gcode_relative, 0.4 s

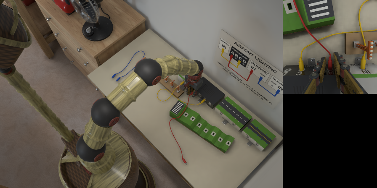R 684 20 41, 1 -1 -100, -6 100 -1, 21. Base. Camera 59 -480 1571, 23 40 -89, 78 -62 -8

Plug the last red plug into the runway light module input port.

G91 G1 X-3.7 Y-0.3 Z12.9 A0.0 B0.0 C0.0 S24.4
